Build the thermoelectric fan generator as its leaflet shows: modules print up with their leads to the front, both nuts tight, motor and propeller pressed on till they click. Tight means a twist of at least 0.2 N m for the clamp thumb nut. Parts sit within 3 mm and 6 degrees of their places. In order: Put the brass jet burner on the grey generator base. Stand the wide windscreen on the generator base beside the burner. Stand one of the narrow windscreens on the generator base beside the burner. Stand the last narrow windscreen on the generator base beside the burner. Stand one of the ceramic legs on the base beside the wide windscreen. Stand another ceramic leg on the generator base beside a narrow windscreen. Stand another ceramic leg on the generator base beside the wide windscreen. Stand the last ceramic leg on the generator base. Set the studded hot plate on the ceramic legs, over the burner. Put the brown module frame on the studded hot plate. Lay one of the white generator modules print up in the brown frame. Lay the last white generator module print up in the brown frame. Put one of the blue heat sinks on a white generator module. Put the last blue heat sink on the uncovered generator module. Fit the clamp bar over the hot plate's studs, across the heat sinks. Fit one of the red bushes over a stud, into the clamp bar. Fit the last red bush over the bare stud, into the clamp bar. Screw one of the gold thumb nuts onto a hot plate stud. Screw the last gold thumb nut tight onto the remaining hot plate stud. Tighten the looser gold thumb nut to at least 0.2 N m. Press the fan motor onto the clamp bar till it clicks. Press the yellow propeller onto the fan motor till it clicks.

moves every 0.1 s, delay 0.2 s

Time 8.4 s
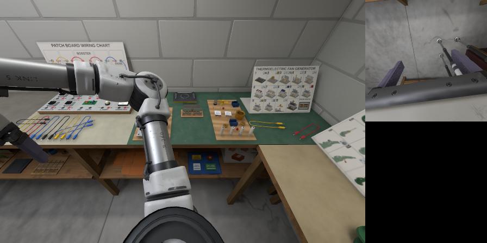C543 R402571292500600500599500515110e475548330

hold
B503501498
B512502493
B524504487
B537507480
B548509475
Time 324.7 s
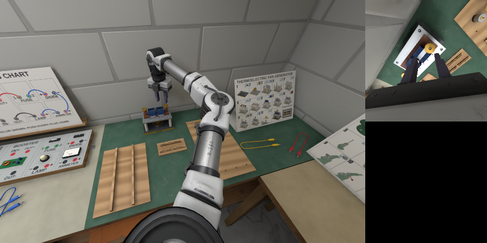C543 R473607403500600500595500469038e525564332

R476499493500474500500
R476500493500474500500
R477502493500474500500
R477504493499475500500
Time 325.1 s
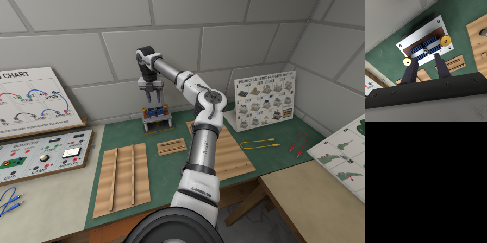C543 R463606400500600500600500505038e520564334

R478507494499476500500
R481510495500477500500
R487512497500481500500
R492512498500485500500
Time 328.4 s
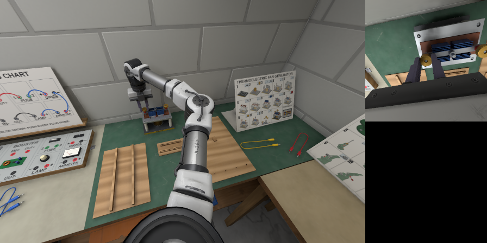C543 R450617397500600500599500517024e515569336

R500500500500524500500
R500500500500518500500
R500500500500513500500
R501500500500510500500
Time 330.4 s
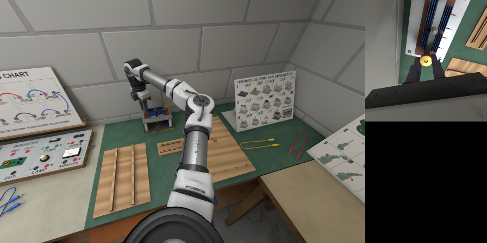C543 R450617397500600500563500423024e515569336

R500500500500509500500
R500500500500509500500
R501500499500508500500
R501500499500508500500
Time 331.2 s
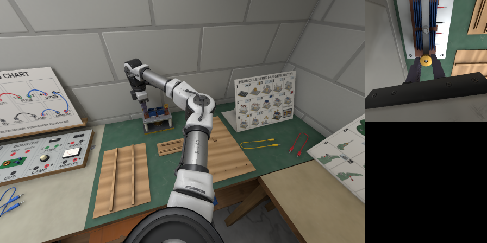C543 R450617397500600500543500410024e515569336

R500500500500509500500
R500500500500499500500
R500500500500495500500
hold
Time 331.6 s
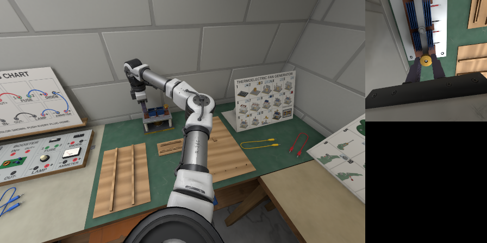C543 R450617397500600500536500407024e515569336

hold
hold
R500500500500508500500
R500500500500517500500
R500500500500522500500
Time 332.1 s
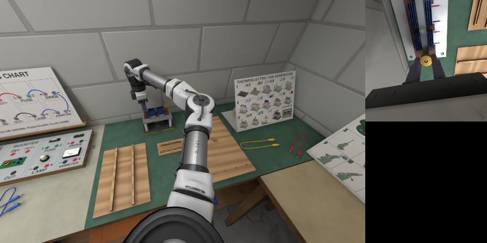C543 R450617397500600500537500407024e515569336

R500500500500521500500
R500500500500514500500
hold
hold
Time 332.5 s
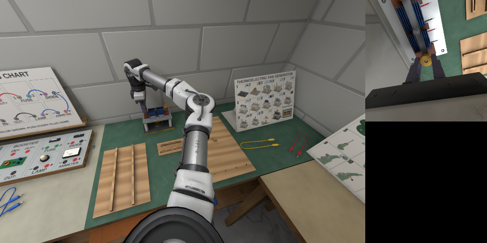C543 R450617397500600500511500401024e515568336

R500500500500501500514
hold
hold
hold
hold
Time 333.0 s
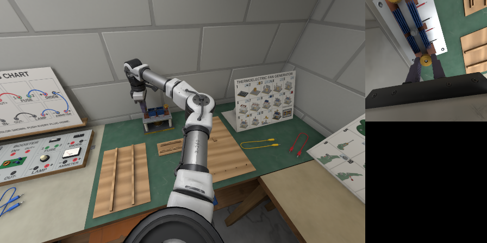C543 R450617397500600500509500400028e515568336

hold
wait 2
R500496500
R500491500
R502485500
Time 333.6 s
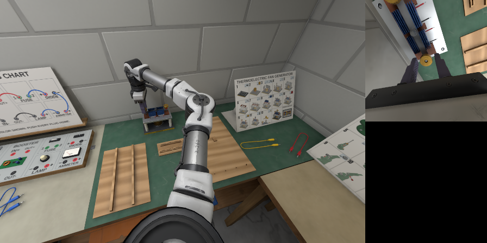C543 R450617397500600500508500400038e515568336

R505482500
R516481499
R528483499
R542489499
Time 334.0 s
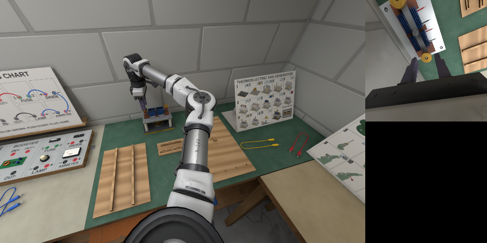C543 R455609397500600500508500400038e516565335

R551495498500499500500
R556500498
R557504498
R558506498
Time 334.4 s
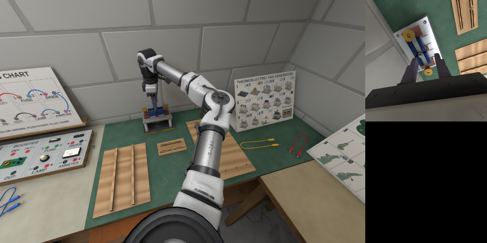C543 R472607396500600500509501400038e532563330

R558507498
R557508498
R556510498
R556514498
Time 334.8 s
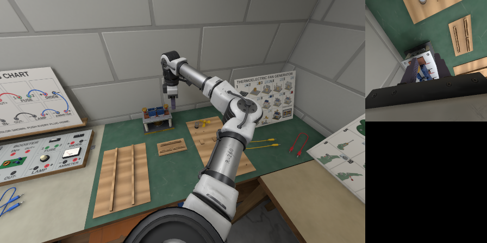C543 R496610395500600500509500400038e547565322

R554517498
R547523499
R537527499e517517487
R522529500e510519493
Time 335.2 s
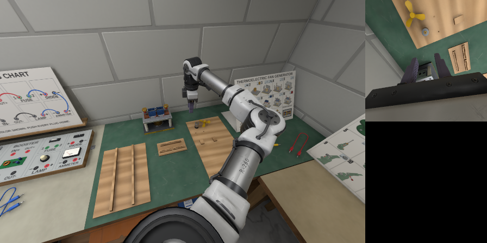C543 R518617394500600500509500400038e558569314

R509527500
R501522500
R500516500
R500511500
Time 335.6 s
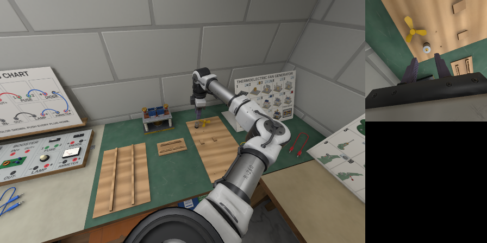C543 R524628394500600500509500400038e561575312

R500508500
R500505500
hold
hold
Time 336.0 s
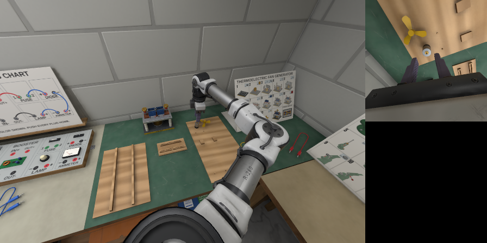C543 R524631394500600500509500400038e561577312

hold
R500507499
R500515499
R501520499
R500520499
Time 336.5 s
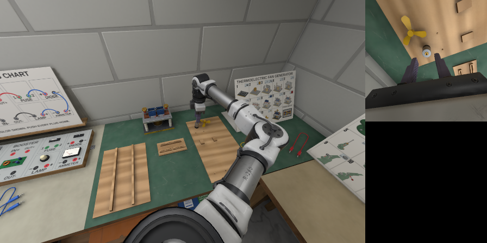C543 R524634394500600500509500400038e562578312

R500519499
R500516500
R500512500
R500508500
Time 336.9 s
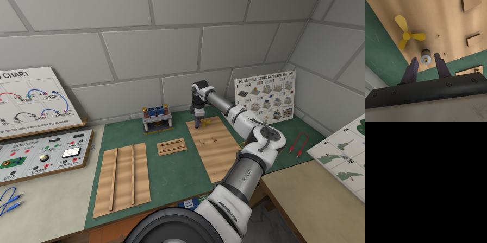C543 R524642393500600500509500400038e562582312

R500504500
hold
hold
hold
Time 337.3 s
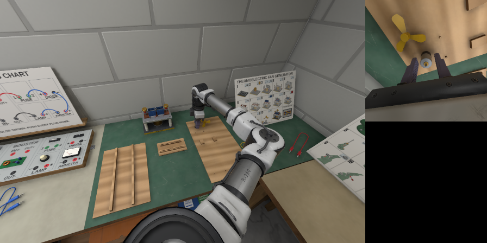C543 R524644393500600500509500400038e562583312

R500500500500500500475
hold
hold
hold
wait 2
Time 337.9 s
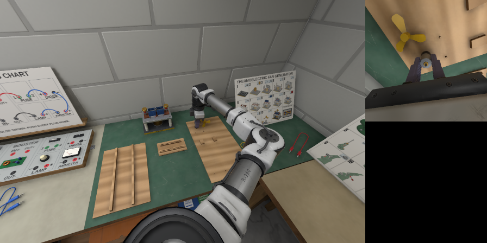C543 R524644393500600500509500400022e562583312

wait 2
R500495500
R500491500
R499485500
R498481500
R493474501
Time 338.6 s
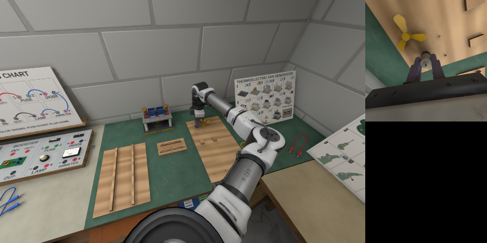C543 R524640393500600500509500400022e562581312

R487468501
R478463502
R470460503
R463460504
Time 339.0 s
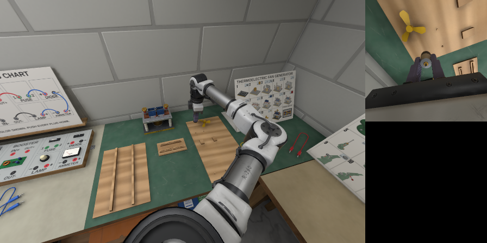C543 R519628394500600500509500400022e559575314

R458463505
R454466505
R453469505
R451471505
